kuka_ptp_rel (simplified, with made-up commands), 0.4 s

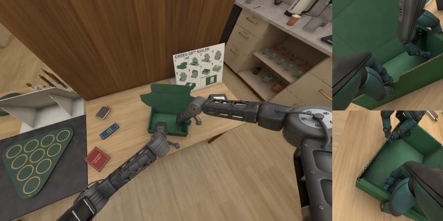R joints 92 30 -123 88 104 -44 -35, 514 -126 820, -4 -35 -94, 10 93 -35, 26, tips 15 29 123, 24 68 125, 6 70 125, -10 41 60. L joints 13 14 -50 114 -15 -85 52, 460 17 842, 12 0 -99, -99 -1 -12, 0, tips 14 -37 124, 24 -48 125, 5 -50 125, -10 -43 55. Torso joints 357. Base. Head 0 60. Camera 228 0 1505, 50 0 -87, 0 -100 0

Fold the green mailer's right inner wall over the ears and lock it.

R: PTP_REL {A1 -0.02, A2 0.12, A3 0.02, A4 0.00, A5 0.01, A6 -0.02, A7 -0.12}
R: GRIP(5.0)
R: SET_thumb({thumb_x 0.1, thumb_y 4.0, thumb_z -1.7})
R: SET_index({index_x -0.4, index_y -2.3, index_z -1.0})
R: SET_middle({middle_x 0.3, middle_y -2.8, middle_z -1.4})
L: GRIP(0.5)
